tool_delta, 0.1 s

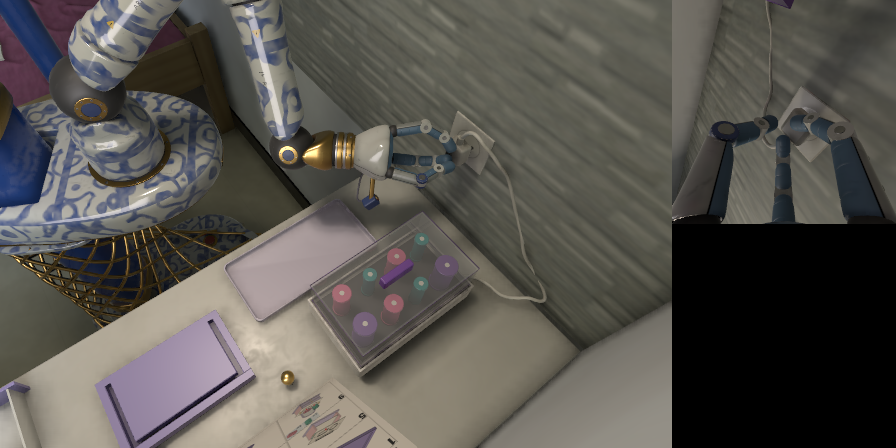R 176 546 456, 100 0 -9, 9 -1 100, 18, tips 0 -17 145, 15 8 145, -16 8 145. Base. Camera 749, 0 85 52, 100 0 0

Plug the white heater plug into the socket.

R500508509500500500503t500497501i503502502m498502502 B500500500
